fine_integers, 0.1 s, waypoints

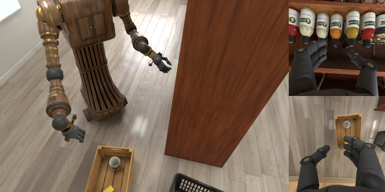R 622 -357 671, -18 17 -97, 61 79 3, 36, tips 0 -28 145, 23 26 146, 0 26 146, -23 26 146. L 435 440 747, 61 57 -55, -68 73 0, 56, tips 0 38 145, 23 -36 146, 0 -36 146, -23 -36 146. Camera 1369 -329 1715, -58 35 -74, 51 86 0
62215,-35686,67068,-9274,-27626,-1587,3610,0,-2812,14497,2303,2569,14630,0,2569,14630,-2303,2568,14630,43537,44016,74681,-7969,20300,4350,5577,0,3789,14483,2303,-3557,14645,0,-3557,14645,-2303,-3557,14645

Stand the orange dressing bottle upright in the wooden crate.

62184,-35743,65038,-9210,-27673,-1548,3650,0,-2804,14505,2303,2604,14638,0,2604,14638,-2303,2604,14638,43569,44013,72649,-7901,20306,4341,5581,0,3783,14492,2303,-3571,14640,0,-3570,14640,-2303,-3570,14640
